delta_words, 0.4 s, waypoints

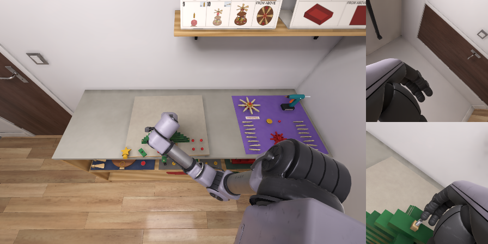R -88 654 382, -6 100 1, -5 -1 100, 38, tips 15 19 124, 23 72 126, 5 72 125, -11 40 66, -27 38 59. L -423 549 -168, -64 72 27, 57 67 -47, 42, tips 15 -18 124, 23 -76 125, 5 -75 125, -13 -76 122, -34 -76 109. Base. Head -60 58. Camera 894, 0 84 54, 100 0 0

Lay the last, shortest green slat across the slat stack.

R right 11 up 31 near 4 tipaway 6 ccw 7 tipleft 2 close 1t500502500i500501500m500501500r500500500l500500500 L right 0 close 1t500500500i500500500m500501500r500500500l500500500 B500500500
